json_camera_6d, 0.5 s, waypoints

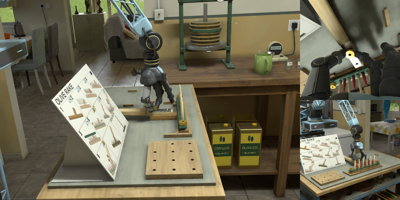R 17 24 1369, 5 93 35, 56 -32 76, 19, tips 0 -23 175, 30 96 176, 0 20 177, -30 100 175. Base. Camera 565, -5 -94 -34
{"arm": {"position": [0.017, 0.024, 1.369], "rotation": [-0.827, -0.157, 0.539, 0.559, -0.320, 0.765], "gripper": 0.019, "thumb": [0.000, -0.023, 0.175], "index": [0.030, 0.096, 0.176], "middle": [0.000, 0.020, 0.177], "ring": [-0.030, 0.100, 0.175]}, "base": [0.000, 0.000, 0.000]}

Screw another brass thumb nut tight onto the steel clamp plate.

{"arm": {"position": [0.018, 0.023, 1.368], "rotation": [-0.820, -0.153, 0.552, 0.570, -0.313, 0.760], "gripper": 0.024, "thumb": [0.000, -0.026, 0.175], "index": [0.030, 0.096, 0.176], "middle": [0.000, 0.024, 0.178], "ring": [-0.030, 0.100, 0.175]}, "base": [0.000, 0.000, 0.000]}
